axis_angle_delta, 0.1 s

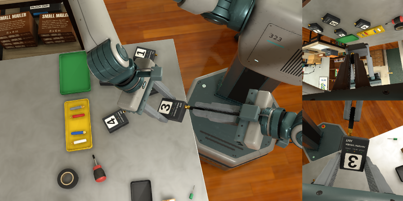R 428 -259 1019, -14 50 -85, 99 7 -12, 54. L 413 -175 1069, 0 -86 -51, 99 5 -10, 9. Camera 705 -176 1750, -35 -17 -92, -42 91 0

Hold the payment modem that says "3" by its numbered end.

right position: -0.1 0.1 0.1; rotation: 0.92 0.37 0.13 0.2; gripper: 4.4
left position: 0.0 0.1 0.1; rotation: 0.01 -0.86 -0.50 21.9; gripper: 0.0
